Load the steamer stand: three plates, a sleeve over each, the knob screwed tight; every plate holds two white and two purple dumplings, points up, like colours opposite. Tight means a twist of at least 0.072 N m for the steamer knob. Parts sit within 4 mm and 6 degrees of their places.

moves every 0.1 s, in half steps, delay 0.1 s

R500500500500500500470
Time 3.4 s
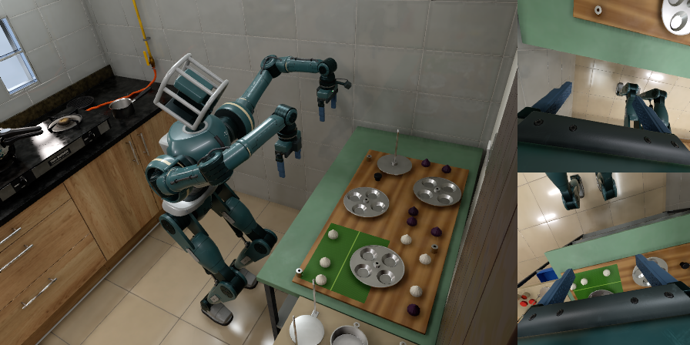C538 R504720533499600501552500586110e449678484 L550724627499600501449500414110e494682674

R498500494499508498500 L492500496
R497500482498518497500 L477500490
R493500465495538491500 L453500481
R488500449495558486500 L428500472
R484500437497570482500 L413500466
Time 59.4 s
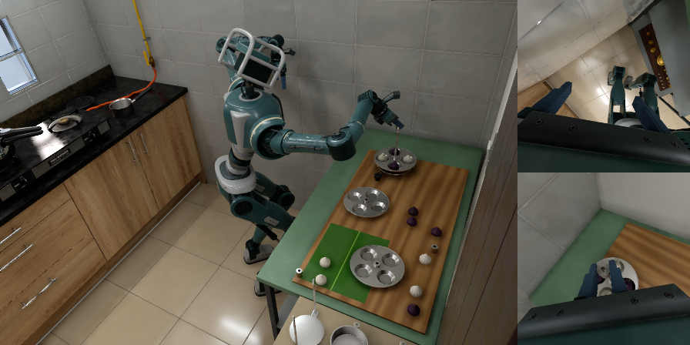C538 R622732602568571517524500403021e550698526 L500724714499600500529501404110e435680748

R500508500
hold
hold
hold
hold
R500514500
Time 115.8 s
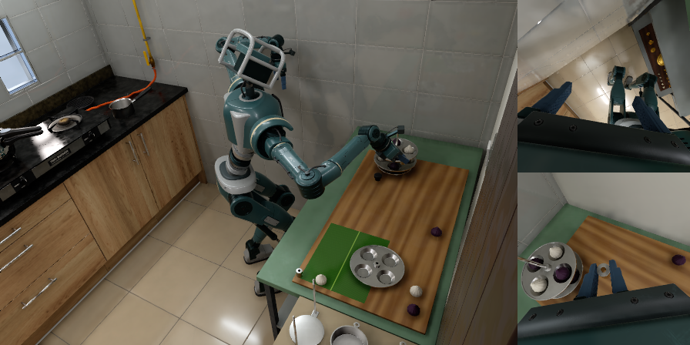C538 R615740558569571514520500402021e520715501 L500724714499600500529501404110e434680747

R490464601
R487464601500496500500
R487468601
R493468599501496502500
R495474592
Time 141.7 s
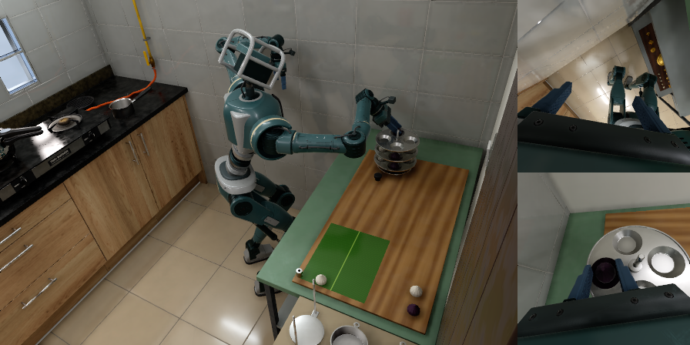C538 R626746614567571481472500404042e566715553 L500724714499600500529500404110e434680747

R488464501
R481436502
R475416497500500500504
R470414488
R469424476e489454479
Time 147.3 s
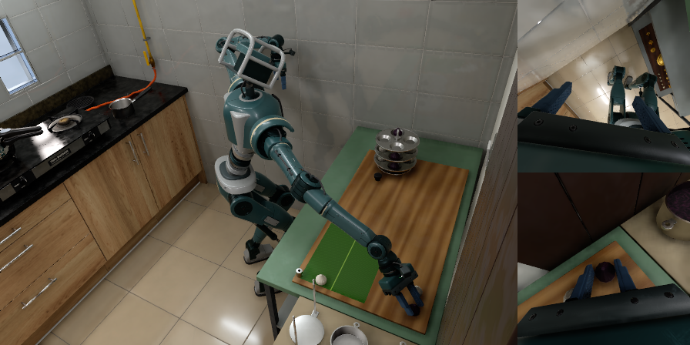C538 R591781420542571444419501441036e516718500 L500724714499600500529500404110e434680748

hold
R500484503500500500497
R500466510500498500500
R503448530500492500500
R506436554500486500497e432492484
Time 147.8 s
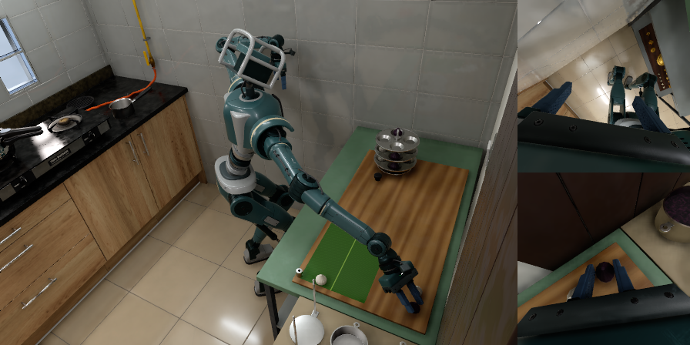C538 R591776421543571444420501440033e510716498 L500724714499600500529501404110e434680747

R509438574500482500500e428496485
R511450590500478500500e434496490
R512462601500474500500e445496494
R513472606500472500497e452500497
R513476609502472499496
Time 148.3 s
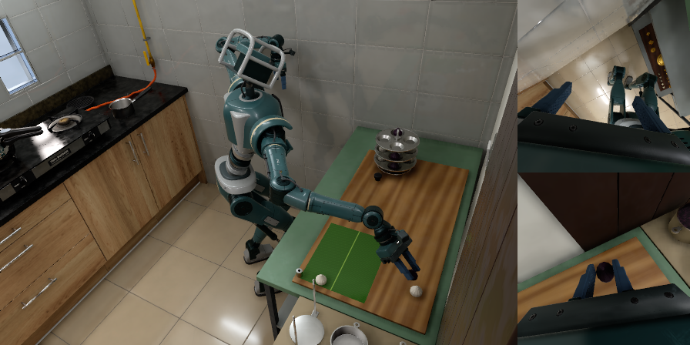C538 R593761445553571453434500425031e493716496 L500724714499600500529501404110e434680747

R513480609503472500508
R513480609501472502500
R514480610501472502508
R513480611501472502500e489506499
R513480609503472500500
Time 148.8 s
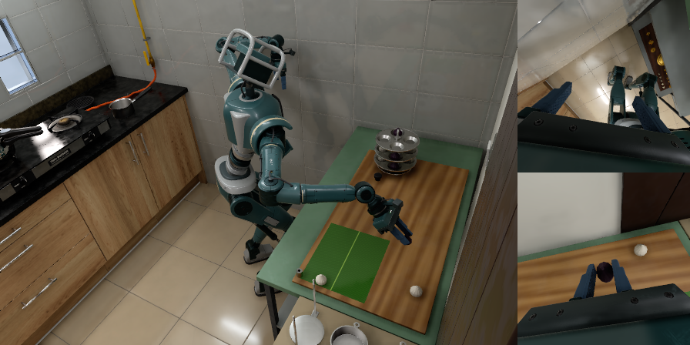C538 R596755472562571467453500412030e487714496 L500724714499600500529501404110e434680747

R513480609503472500500
R511480610500472500500
R513478609500472500500
R513478609501472502500
R512478607500472500500e526506498
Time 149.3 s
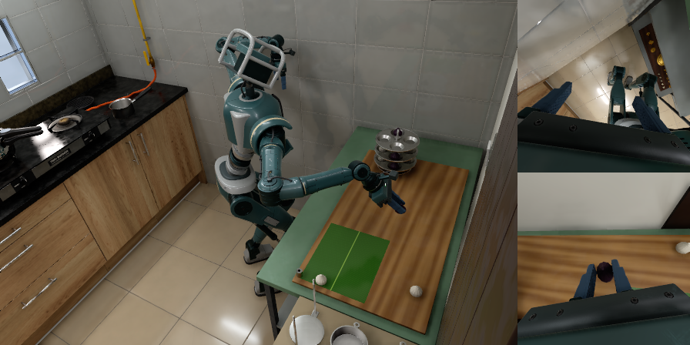C538 R600749505569571487481500402029e489714496 L500724714499600500529501404110e434680747

R512478607500472500500e531508501
R512478607500472500500
R510478608500474500500
R510476608503474500500
R512476607503472500500
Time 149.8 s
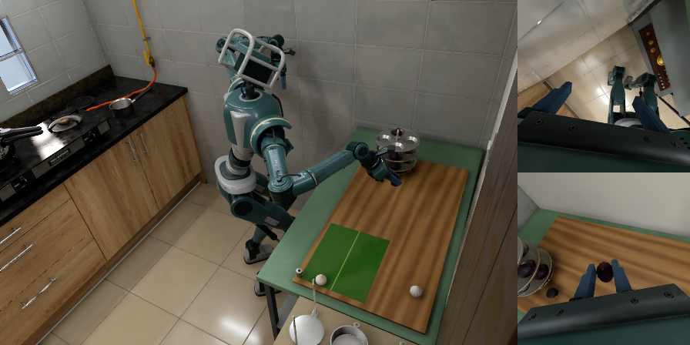C538 R603742535570571505507500400029e501715496 L500724714499600500529501404110e434680748

R512478607500472500500
R510478608500472500500
R510478608500472500500
R512478607500474500500
R515480605502474499500
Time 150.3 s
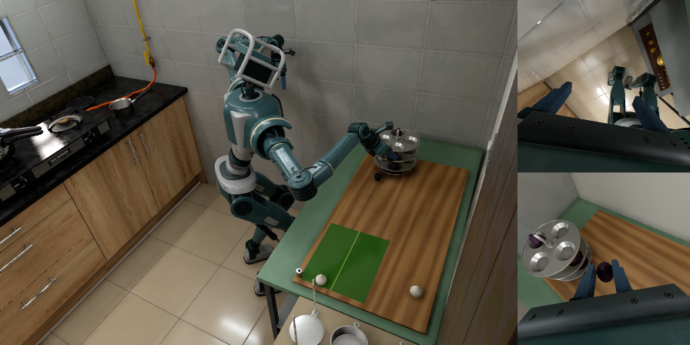C538 R606736565566571524533500406029e520714501 L500724714499600500529501404110e434680747

R516484596502476499500
R515494572500484500500e550494529
R511500544500490500500e533494520
R507500520e515498509
Re501496502
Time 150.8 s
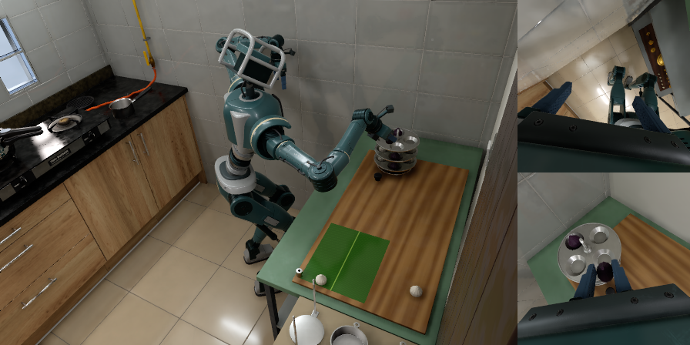C538 R609734584561571534548501412029e532713508 L500724714499600500529501404110e434680748

hold
hold
R516502508
R532504518
R540512522
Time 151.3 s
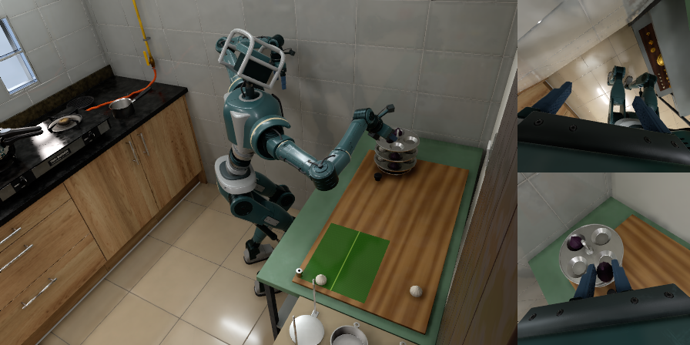C538 R611734586561571534548501412029e533713508 L500724714499600500529501404110e434680748

R539522521
R525536513
R508546504
R500542500
R500530500
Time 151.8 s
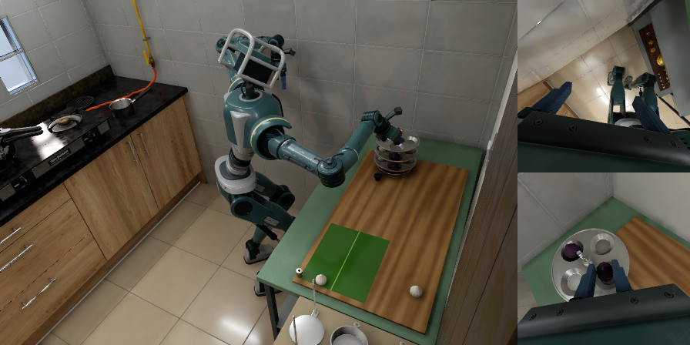C538 R619743590561571534548501412029e539715512 L500724714499600500529501404110e434680748

R500516500
R499506498500500500512
R499500498
hold
hold
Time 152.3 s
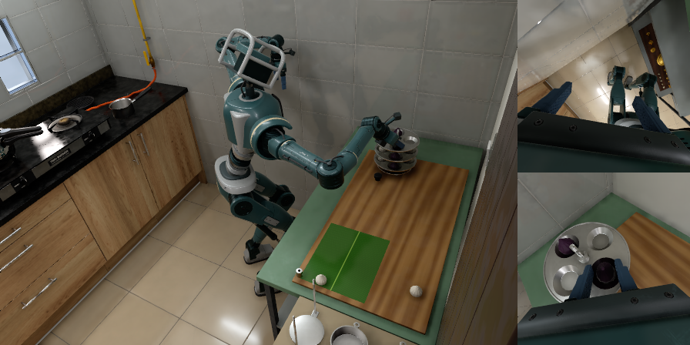C538 R619746590561571534548501412041e539716512 L500724714499600500529500404110e434680748

hold
hold
R496484495
R492470486500502500500
R485464464500506500500
R482464441500508500504
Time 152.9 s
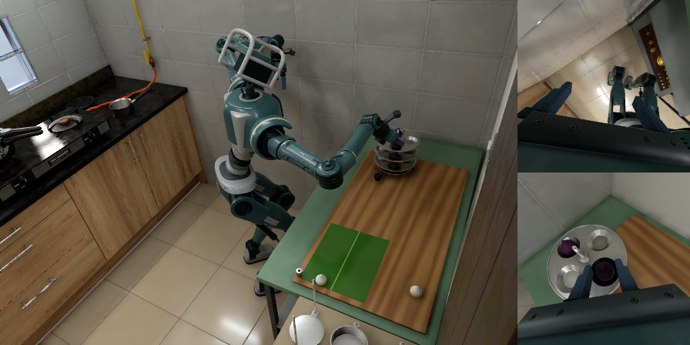C538 R617741586562571533546501411041e536715510 L500724714499600500529500404110e434680748

R481478416500512500500
R483496399500518500500
R484510394500518500500
R488518393500518500500
R488522393500518500500
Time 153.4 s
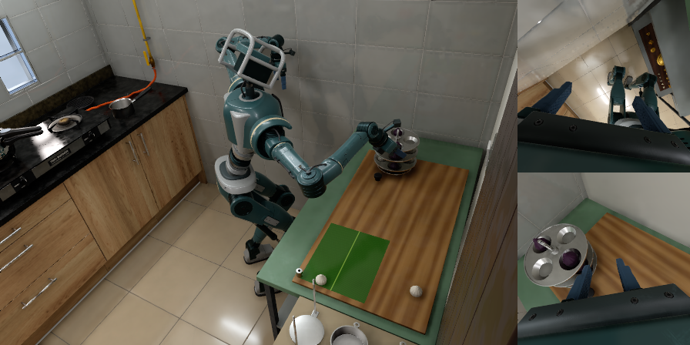C538 R612740559567571523532501405045e518715500 L500724714499600500529500404110e434680748

R488522393500518500500
R488522393500520500500
R488522396498520501500e446504486
R488522396498518501500e450504491
R488522393500518500500e454502493
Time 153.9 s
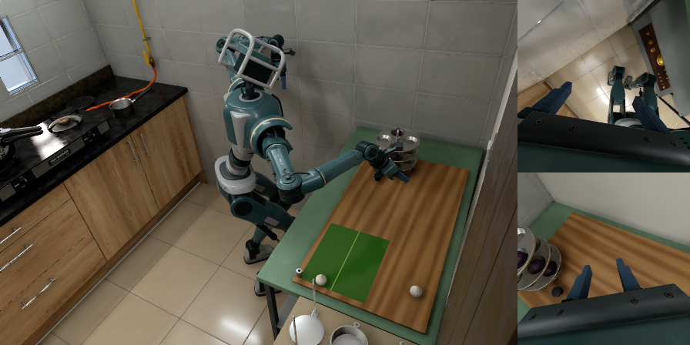C538 R609746530570571511515501401045e501715496 L500724714499600500529500404110e434680747

R488524393500518500500e459500496
R488522393500520500500e465500497
R487522394500520500500e473502498
R487522394500518500500
R487522394500518500500
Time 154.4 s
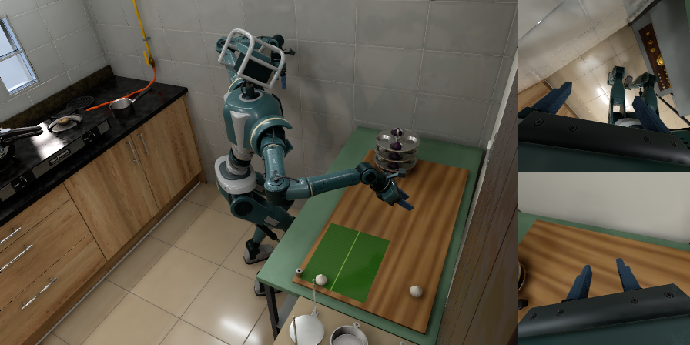C538 R606751503571571500499501400045e493715496 L500724714499600500529500404110e434680748

R487522394498520501500
R488522393498520501500
R488522393500518500500
R487522394500518500500e504508499
R487522394499518498500e512510499
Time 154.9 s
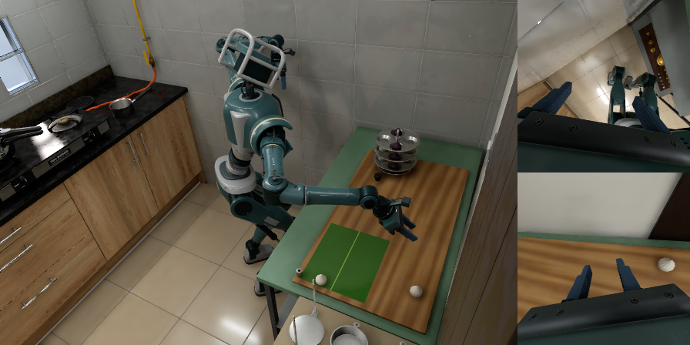C538 R602758473569571487481501402045e491714496 L500724714499600500529500404110e434680748

R488522396499520498500e519506498
R488524396498520501500e530504502
R488528399498518501500e538506504
R489532407500516500500e542508505
R493530435500512500500
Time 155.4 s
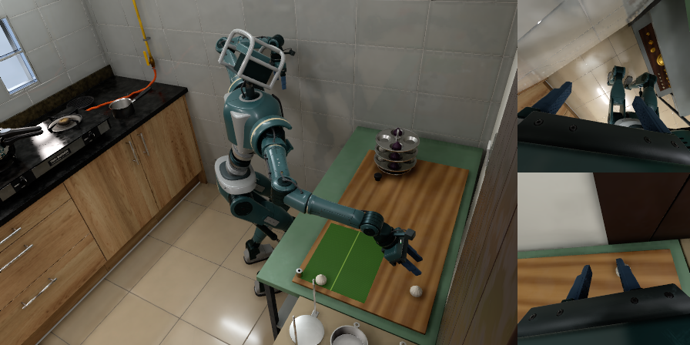C538 R599766442566571474463501407045e500717496 L500724714499600500529500404110e434680747

R496526465
R499516486
R499506496499502498500
hold
hold
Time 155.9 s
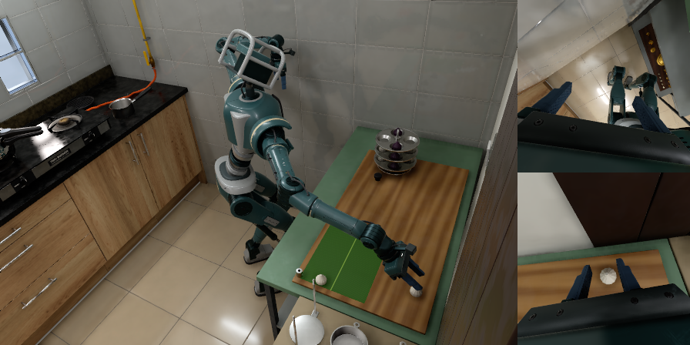C538 R598770437565570472460501408045e503718497 L500724714499600500529500404110e434680747

R500510500
R500524500
R500538500
R500546500501500502497
R500538500501500502496
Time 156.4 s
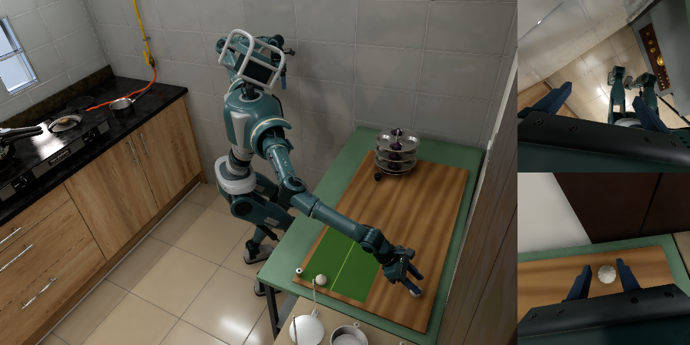C538 R598777437565571472460501409044e506718497 L500724714499600500529501404110e434680747

R500524500
R500512500500500500497
hold
R499500498500500500497
hold
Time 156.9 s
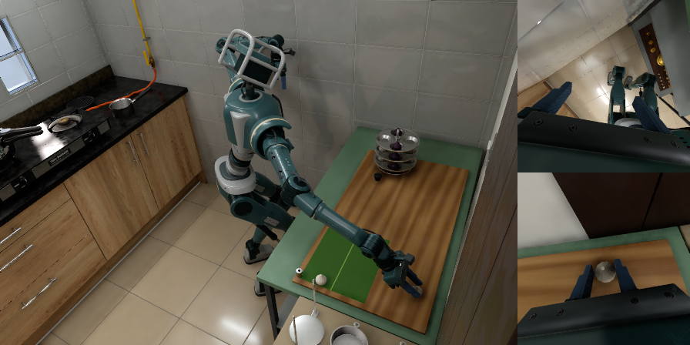C538 R598781437565571472460501409036e507719497 L500724714499600500529500404110e434680747

R500500500500500500497
hold
R500498500
R500484503
R500466510500498500497
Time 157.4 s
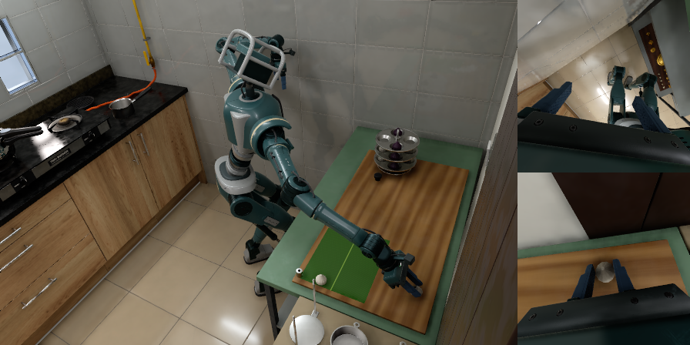C538 R598780437565571472460501408033e507719497 L500724714499600500529501404110e434680747

R506448531500490500496
R514434555500482500508
R519436577500476500508e464498495
R521448593500470500500e469504499
R524462603500466500500
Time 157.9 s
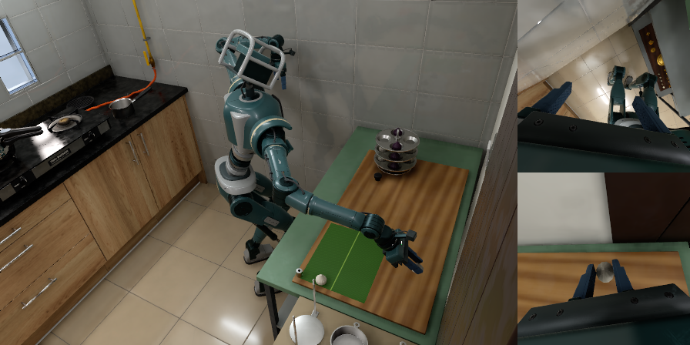C538 R602763453569571484477501403031e497717496 L500724714499600500529501404110e434680747

R526470609500464500500
R526474609500464500500
R526476609502464499500
R526476609502464499500
R524476610501464502500e515504503
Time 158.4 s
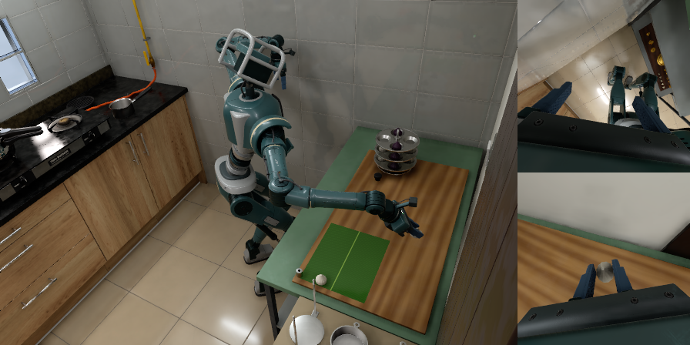C538 R609756484570571508511500401031e497716496 L500724714499600500529501404110e434680748

R524474610501464502500e525506503
R524474607502466499500
R523476609502466499500
R522476607500466500500
R523474606500464500500
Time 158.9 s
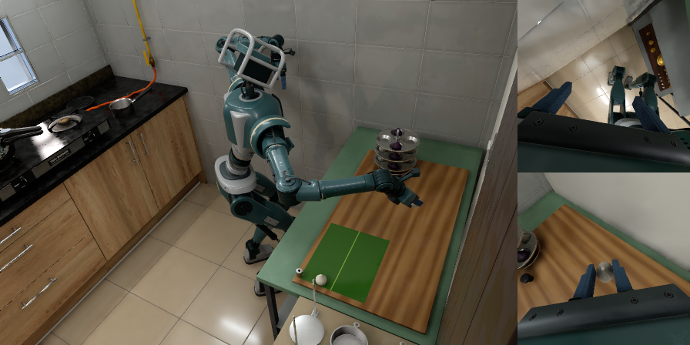C538 R615749514564571531543501410031e505716497 L500724714499600500529501404110e434680748

R523476606500464500500
R523476606500466500500
R522474607500466500500
R522474607500466500500
R523476606500466500500
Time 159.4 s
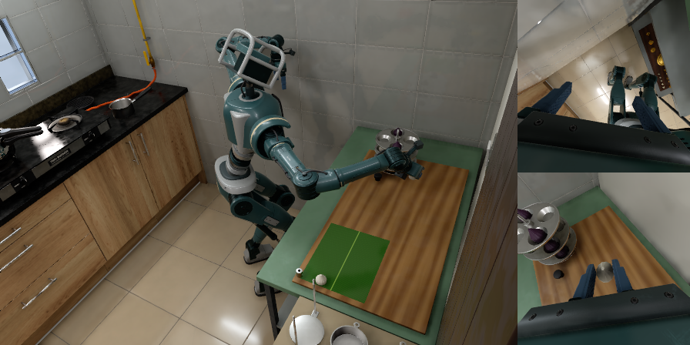C538 R621742544549571550571501430031e521715502 L500724714499600500529501404110e434680748

R522476604502466499500
R522474604502466499500e567482542
R522476604500466500500
R522476604500468500500
R521482603500468500500
